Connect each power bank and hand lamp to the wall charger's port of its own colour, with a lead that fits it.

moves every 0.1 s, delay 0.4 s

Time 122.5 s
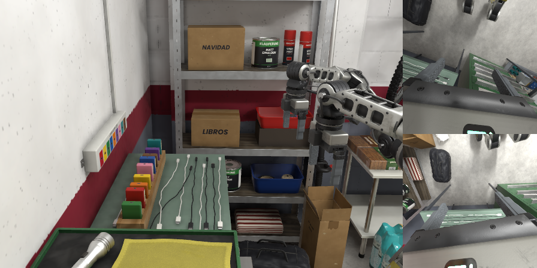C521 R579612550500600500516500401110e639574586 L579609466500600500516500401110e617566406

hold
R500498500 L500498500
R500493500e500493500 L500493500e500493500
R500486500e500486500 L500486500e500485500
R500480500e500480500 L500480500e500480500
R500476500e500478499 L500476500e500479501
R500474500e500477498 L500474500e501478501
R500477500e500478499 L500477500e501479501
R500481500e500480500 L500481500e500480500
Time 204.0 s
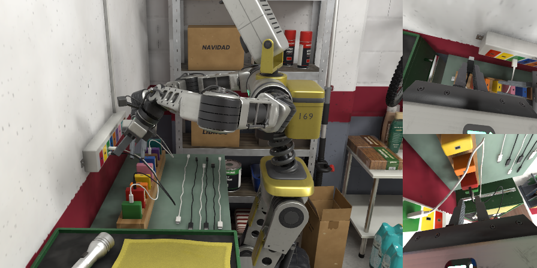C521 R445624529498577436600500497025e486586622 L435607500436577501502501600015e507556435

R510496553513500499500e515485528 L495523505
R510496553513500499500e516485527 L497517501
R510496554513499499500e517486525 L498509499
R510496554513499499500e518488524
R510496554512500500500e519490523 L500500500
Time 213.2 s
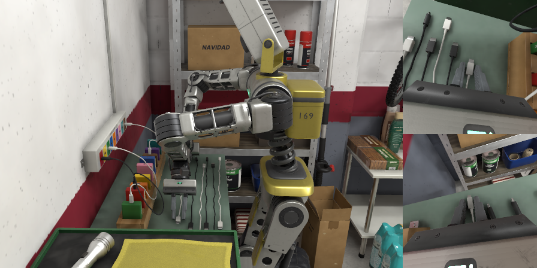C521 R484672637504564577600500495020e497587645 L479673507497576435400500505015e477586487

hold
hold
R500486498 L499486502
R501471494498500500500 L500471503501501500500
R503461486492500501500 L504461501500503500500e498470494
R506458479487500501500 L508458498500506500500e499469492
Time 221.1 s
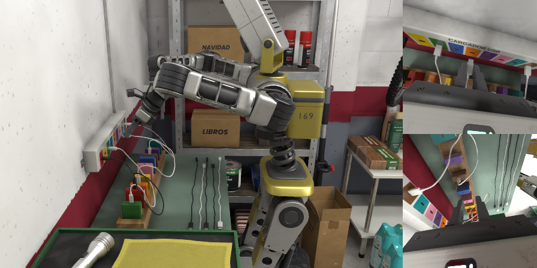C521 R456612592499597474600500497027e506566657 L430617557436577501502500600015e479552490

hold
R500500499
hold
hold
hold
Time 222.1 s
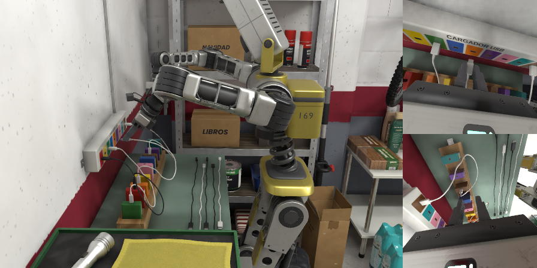C521 R458611599499598483600501498027e509564659 L429620557436576502502500600015e479553490

hold
hold
L491500501
L483500502
L483501502
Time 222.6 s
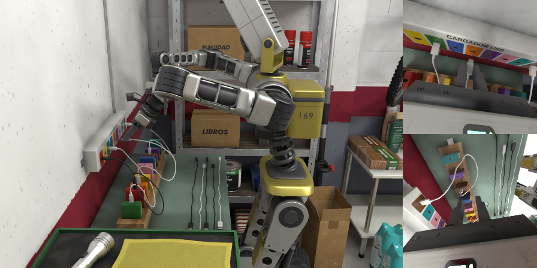C521 R458611599499598483600501498027e509564659 L429620557436576502502500600015e479553490

L486500501500500501500
L487500500500500502500
L483500500500500503500
L485500500
R498501501500500499500
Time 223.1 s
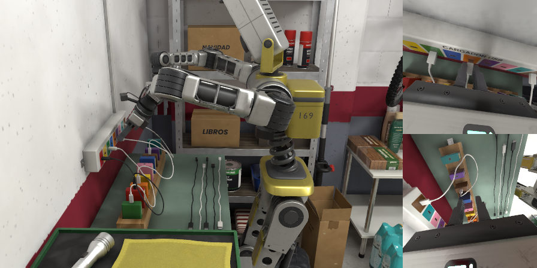C521 R458611599499598483600501498027e509564659 L424620558436577501502500600015e478555491

hold
hold
hold
L492500500501500502500
L496500500501500501500
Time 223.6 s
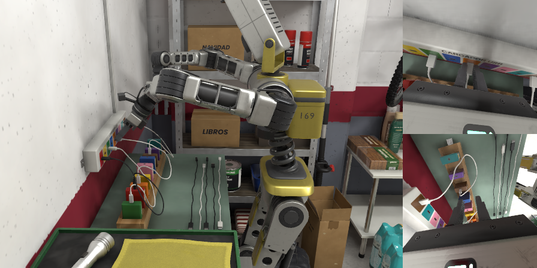C521 R458610599499598483600500498027e509564659 L422620558436577501502501600015e478556492

R498501500 L498500500
L499500500500500501511
hold
hold
hold
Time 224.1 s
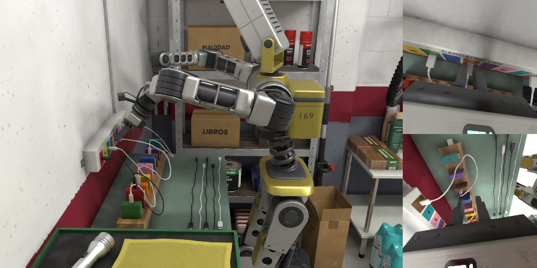C521 R458611599500598483600500498027e509564659 L422620558436577501502500600015e478555492

L502498500
L510489500e504488497
L519478499500499500500
L527472496501494499500
L531471493503488497500
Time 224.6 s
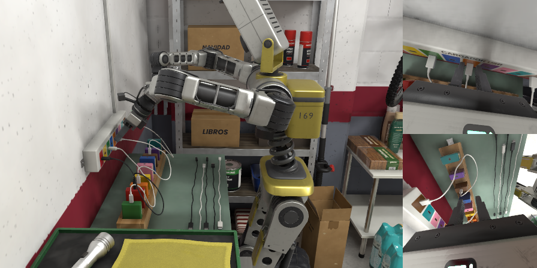C521 R458611599500598483600500498027e509564659 L422620558435576501502500600026e478555492

L528477490503484497500
R501500500501500500500 L525484488502481497504
R504501500503500500500 L524490484502481497500
R507500501505500500500 L526493480502481497500
R512500500509500500500 L529497474501481498500e506489493
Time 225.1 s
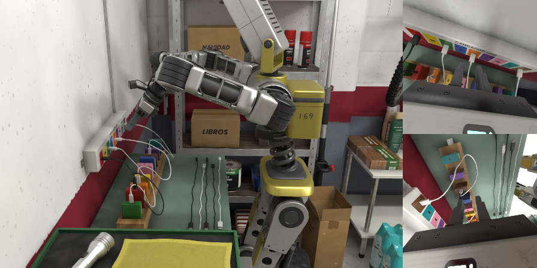C521 R458610599500598483600500498027e509564659 L434608556437578496491498600026e481547490

R516500500512500500500 L532499470500481499500
R520500501514500500500 L535502464499481499500
R522500501515500499500 L537504461499481499500
R523501501516500499500 L537506460498481500500
R524503501517500500500e491488487 L536509461498481500500e505496486
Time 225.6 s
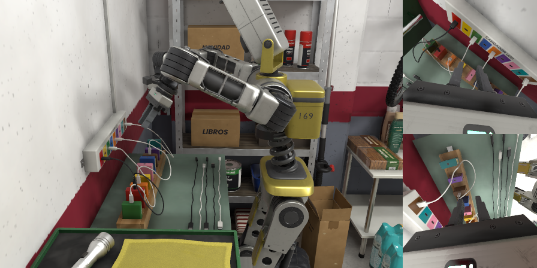C521 R462611599500600493600500498027e508563658 L449603544445581477456496590030e484541488

R524508501517500500500e490489485 L535514462498481499500e503499488
R523513501517500499500e488488481 L534519464498481499500
R523520500517500499500e486488477 L531525467498481500500
R523525500517500500500e484488472 L528531470498481500500
R523532501517500499500e480495466 L526538474498481499500
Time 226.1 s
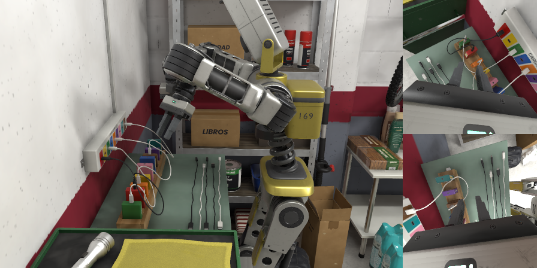C521 R474612600500597523600501498027e505557654 L468607524457580458428497569030e487538480

R523537501517500499500e477507464 L523542476499481499500
R523540500517500499500e475520462 L521545478499481500500
R522541500516500500500e477528460 L521546479498481500500
R522542500515501500500e480532459 L521546480498483500500
R521543500514501500500e485539461 L519546482499485500500
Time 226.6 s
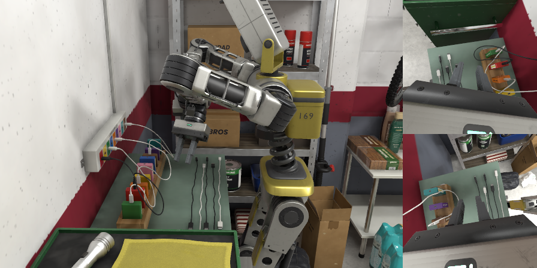C521 R487625600501585553600500498027e497552640 L484623507475578443408499540030e484544476

R517544500510500500500e490540471 L515547487500489500500
R513542500505500499500 L511544493500493500500
R508533500 L507533498
R505524500 L504523500
R502512499 L502511500e502520492
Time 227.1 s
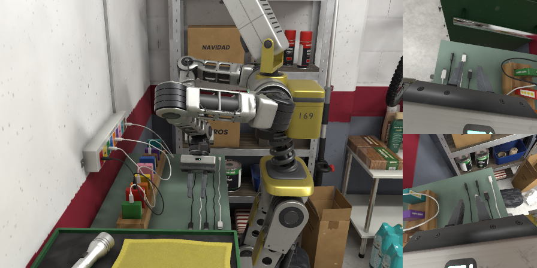C521 R498648600502566575600500497027e485568618 L495649496494577436400500509030e479562476

Le503515488
L500500500
hold
hold
hold
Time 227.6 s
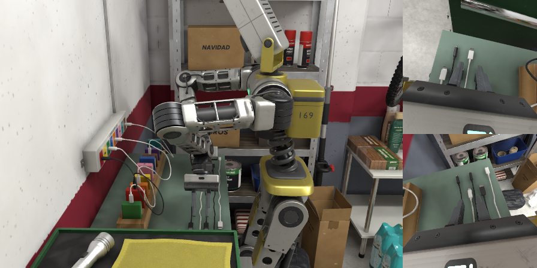C521 R502662600503564577600500497027e484581612 L498662495497576436400500505030e478576477

hold
R500504512500500500473 L499507488500500500494
R499508524 L498515477e508513475
R499511533e503498521 L498519473e512519468
R499512537e505498524 L499518476500499500500e513519471
R499513533500500501500e507505526 L499516484e510516481
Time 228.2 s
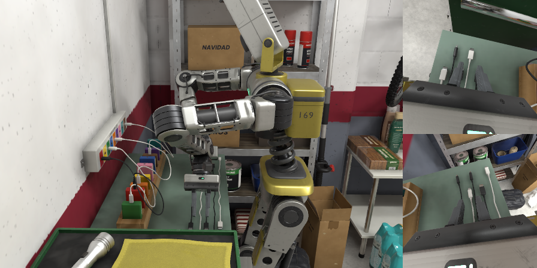C521 R502661600503564576600500497027e484581612 L498662495496577436400500505030e478577476

R500514525e508513524 L500514492e507514490
R500514513e506513513 L500508497e503508495
R500513504 L500503499e501502498
R500508500 Le500501501
R500502500500500500520
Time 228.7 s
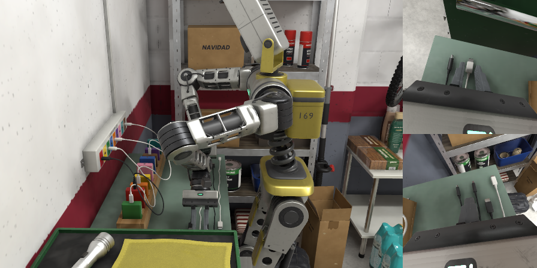C521 R501667615502564577600500497000e487581624 L497670484497577436400500504024e483585463

R500500500
hold
hold
R501500498
R501500491
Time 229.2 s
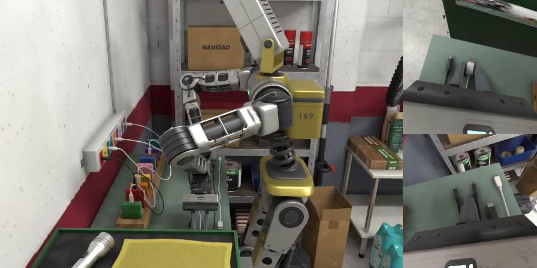C521 R501672620502564577600500497002e488586627 L497673482497576436400500504024e484587462

R501501483
R500501481
R500501483
R500501489
hold
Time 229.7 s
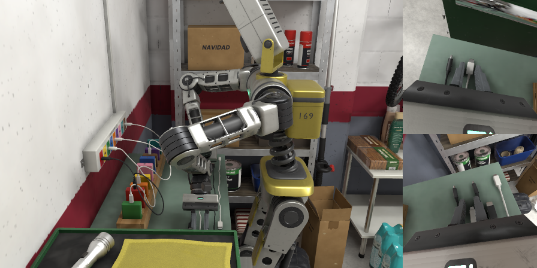C521 R502672619502564577600500497020e488586626 L497673482497576436400500504024e484587462

R500501498
R500501499499500500480 L499501500500500500476
hold
hold
hold
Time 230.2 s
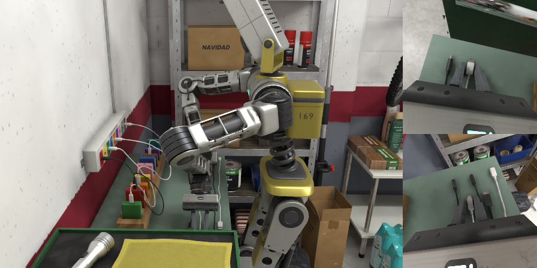C521 R502672613502564577600500497020e487589621 L497673482497576436400500504024e484587462

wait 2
R498486497 L499487502
R497471494498500500500 L499472504500501500500
R494461492493500500500 L496461506500504500500
R491458489488500500500 L493457507500506500500
R487458486484500500500 L490456508500508500500
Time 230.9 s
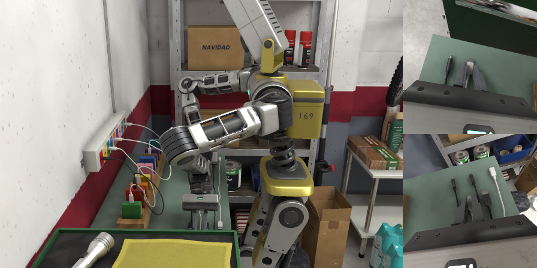C521 R502672612502564577600500497011e487589621 L497673482497576436400500504015e484587462

R484459484482500500500 L487457508500509500500
R482462483482500501500e516466528 L484460508499511500500
R481466482482500501500 L482463509499512500500
R480470481481500500500 L479465510500514500500
R478472481481500500500 L477466510500515500500e506470500
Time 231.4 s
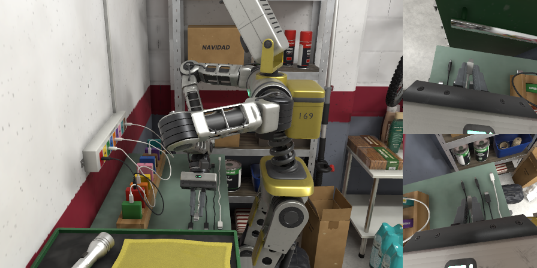C521 R498653607502576565600500497011e489572631 L494653486492577437401500513015e484575459

R477473480482500501500 L476467510499516500500e507463503
R477474479482500501500 L474468510500517500500e510466502
R476476478481500500500 L473470510500517500500e511473497
R476477478481500500500 L474471510500517500500
R476478479481500501500 L474472511500518501500
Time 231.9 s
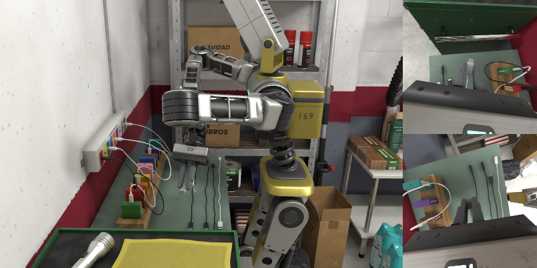C521 R487634597501594534600500497011e498559645 L484632491477577440407500536015e486560459

R476480479482500501500 L474473511500518501500
R476484479483500500500 L476477510500518500500
R477488480483500500500 L477481510500519500500
R478492482484500501500 L479486509500519500500
R479494483485500501500 L481489509500519500500
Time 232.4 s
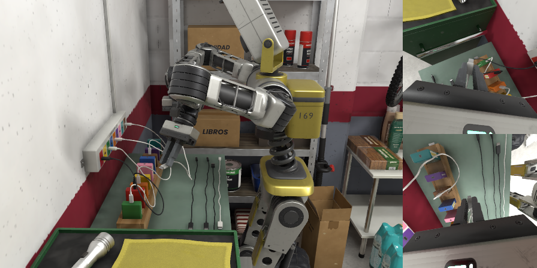C521 R474621585500600500600500497011e503558651 L470616497459577451423500564015e492546457

R479497483485500501500e498510500 L483492508500519500500
R480500483486500501500e496510497 L484495508500519501500
R481503484487500500500 L485497508500519501500
R481505484487500500500 L486499508500518500500
R481508483487500500500 L485500508500518500500
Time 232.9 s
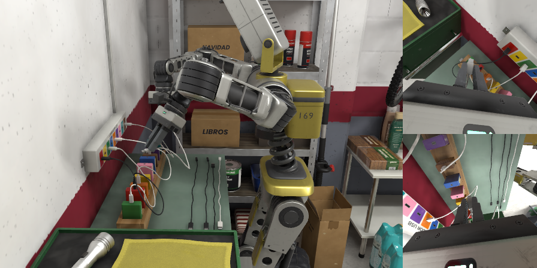C521 R462614575499595469600500497011e502563652 L458606502445577468450500587015e497543451

R481511481488500501500 L485501508500518500500
R483517476489500501500 L485501506500516500500
R486524472491500500500 L485501505500513500500
R492529471494500500500e489517482 L488501503500508500500
R497532471 L491502502
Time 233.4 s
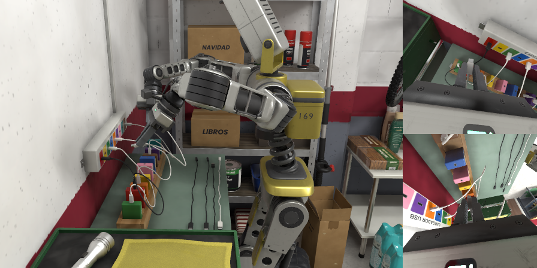C521 R451616566499585447600500498011e499571650 L449604507436576489483500599015e501547444

R500532473 L492501500501501500500
R500530475 L493501500
R500523481 L495501500
R500515488 L497501501
R500507494
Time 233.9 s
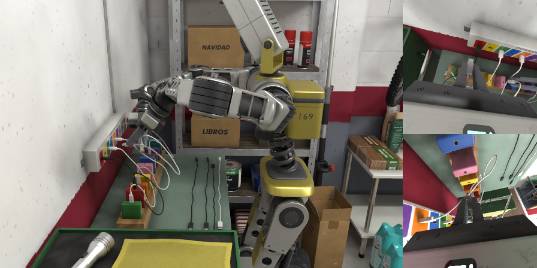C521 R445629551499576435600500498011e493581641 L442605509436576501502500600015e503550442

hold
hold
hold
R500501500
hold
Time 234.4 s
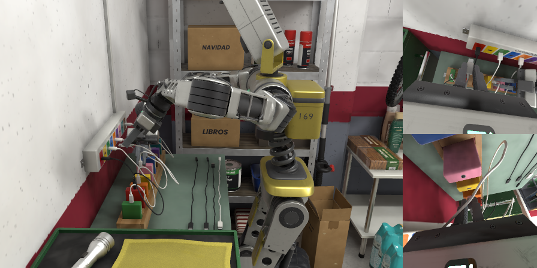C521 R444640543497576435600501497011e491587634 L440606509436576502503500600015e502551442

hold
hold
hold
hold
hold
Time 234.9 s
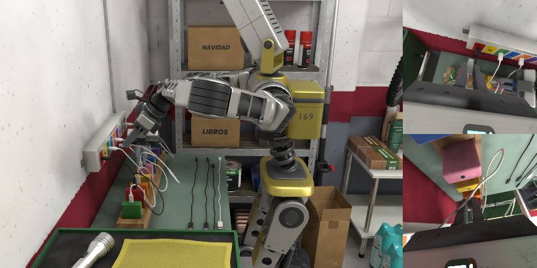C521 R445640543498576436600501497011e490587633 L440606509436576502503500600015e502551442

hold
hold
R501509500
R501517500500500499500
R501518500501500499500 L499500500
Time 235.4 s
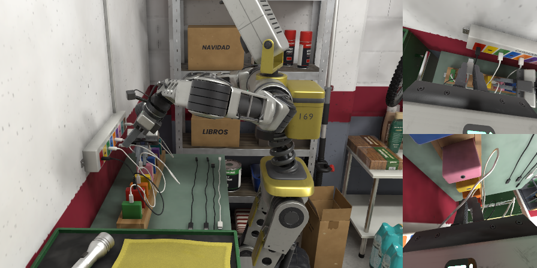C521 R445640543498576436600501498011e490587633 L440606509436576502503500600015e502551442

R500514500
R500509501
hold
hold
hold
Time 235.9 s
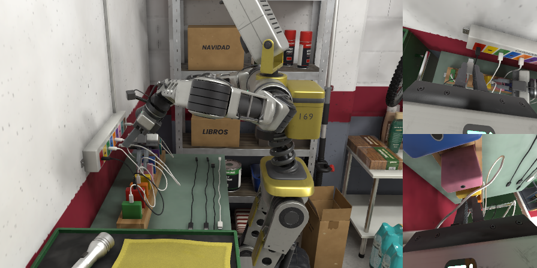C521 R445645542498577436600500498011e491590633 L440606509436576502503500600015e502551442

hold
hold
R500511501502500499500
R500515501503500499500
hold
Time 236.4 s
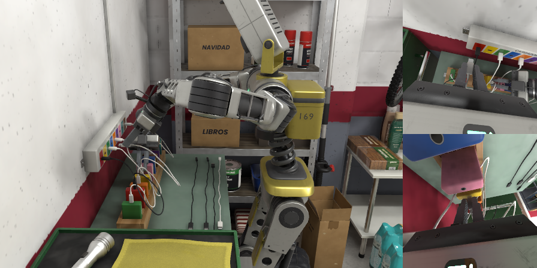C521 R445646542498576435600501498011e491590633 L440605509436576502503500600015e502551442

Re499499497
hold
R500511501
hold
R500507501
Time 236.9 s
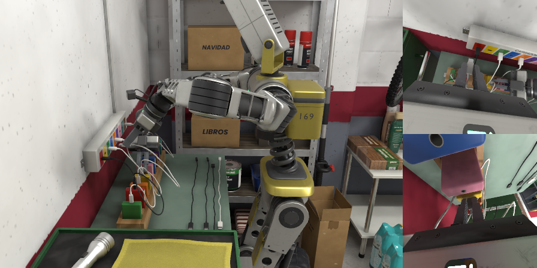C521 R445647542498577436600500498011e491591632 L440605509435576502503500600015e502551442

R500504501501500499500
R500502500
R500501500500500500516
hold
hold
hold
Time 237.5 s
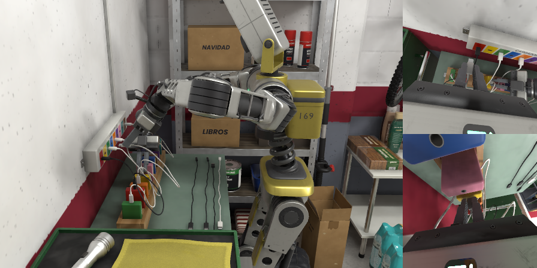C521 R445647543499577436600500498011e491590632 L440606509436576502503500600015e502550442

R500498502 L499501502
R500490509 L494503511
R500479518 L487505523
R500469527 L482508533499500500500
R500462532e510480525 L480512536
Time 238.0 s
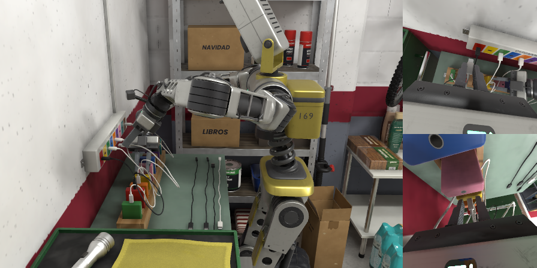C521 R445647543498577436600500498027e491590632 L440605509436576502503500600015e502550442

R501461534501500499500e512478525 L483519527
R502462535502500499500e513477524 L488526515
R506466538506500500500 L493526505
R509472542511500500500 L496519501
R512479544515500499500 L498509500
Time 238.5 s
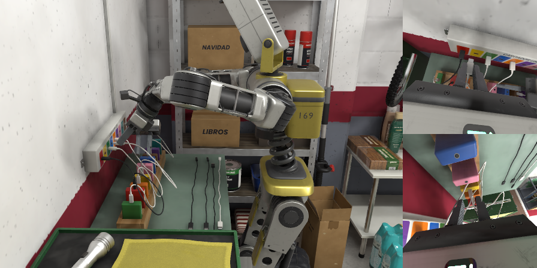C521 R445632555498577436600500497027e494584642 L431610524436577501503501600015e491549455

R514485543518499499500 L500504500
R514488542519499500500e512479511
R514490541518500500500e511480509
R513491537517500499500e511483508
R511492532514500499500e508488505
